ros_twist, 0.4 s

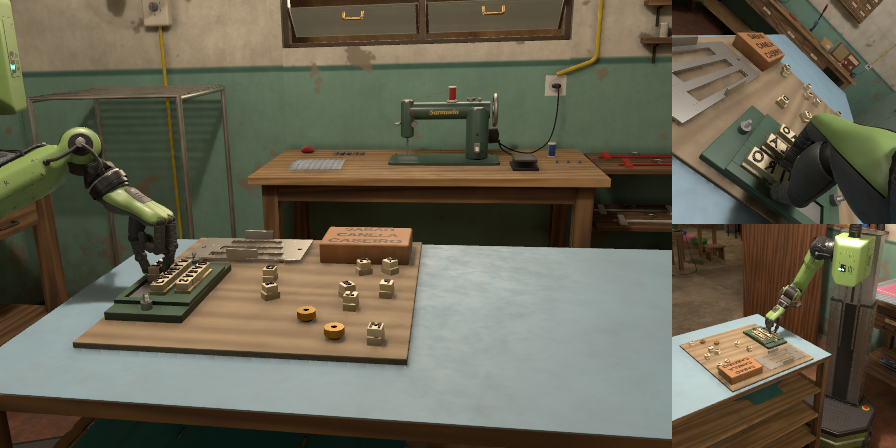R 363 -291 51, -1 -10 -99, 93 -37 3, 7, tips 14 31 125, 15 63 126, 6 44 71, -10 41 63. Base. Camera 431 -1369 407, 21 94 -27, 97 -23 -3

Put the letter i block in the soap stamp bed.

twist: {linear: {x: 0.000, y: 0.000, z: 0.000}, angular: {x: 0.00, y: 0.00, z: 0.00}}
gripper: {position: 0.014}
thumb: {thumb_x: 0.000, thumb_y: -0.014, thumb_z: 0.000}
index: {index_x: -0.002, index_y: 0.016, index_z: 0.000}
middle: {middle_x: 0.000, middle_y: 0.000, middle_z: 0.000}
ring: {ring_x: 0.000, ring_y: 0.000, ring_z: 0.000}
cmd_vel: {linear: {x: 0.000, y: 0.000}, angular: {z: 0.000}}
